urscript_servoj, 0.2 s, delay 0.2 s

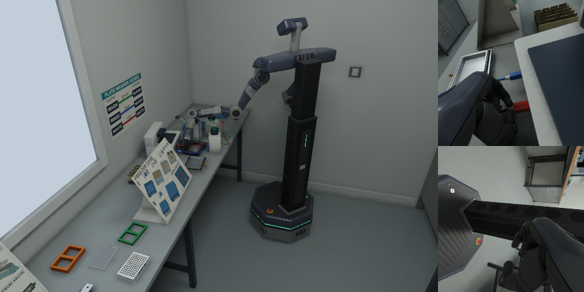R joints -22 28 127 41 -66 -82 104, 149 -173 628, 0 71 -70, -100 -6 -6, 13, tips 17 27 106, 17 67 108, 6 43 74, -10 41 66, -22 39 60. L joints 58 38 9 44 -47 -69 111, 228 748 842, 14 33 -94, 93 -38 0, 0, tips 14 -37 106, 19 -55 108, 6 -43 64, -10 -41 58, -21 -40 52. Torso joints 680. Base. Camera -1567 1348 1906, 78 -38 -49, -45 -89 -2
servoj([-0.3884, 0.4806, 2.2249, 0.7231, -1.1529, -1.4315, 1.8111]) # right
rq_move(219) # right
set_thumb([0.017, 0.027, 0.106]) # right
set_index([0.017, 0.067, 0.108]) # right
set_middle([0.006, 0.043, 0.074]) # right
set_ring([-0.010, 0.041, 0.066]) # right
set_little([-0.022, 0.039, 0.060]) # right
servoj([1.0181, 0.6680, 0.1548, 0.7687, -0.8133, -1.2124, 1.9339]) # left
rq_move(255) # left
set_thumb([0.014, -0.037, 0.106]) # left
set_index([0.019, -0.055, 0.108]) # left
set_middle([0.006, -0.043, 0.064]) # left
set_ring([-0.010, -0.041, 0.058]) # left
set_little([-0.021, -0.040, 0.052]) # left
set_torso([0.680])
set_base([0.000, 0.000, 0.0000])

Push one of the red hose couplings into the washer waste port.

servoj([-0.3921, 0.4820, 2.2270, 0.7226, -1.1535, -1.4304, 1.8158]) # right
rq_move(220) # right
set_index([0.017, 0.068, 0.108]) # right
set_middle([0.006, 0.044, 0.075]) # right
set_little([-0.021, 0.040, 0.059]) # right
servoj([1.0244, 0.6876, 0.1445, 0.7469, -0.8104, -1.1662, 1.9040]) # left
rq_move(254) # left
set_thumb([0.019, -0.048, 0.100]) # left
set_index([0.022, -0.043, 0.101]) # left
set_middle([0.006, -0.044, 0.063]) # left
set_ring([-0.011, -0.042, 0.057]) # left
set_base([0.000, 0.000, -0.0005])
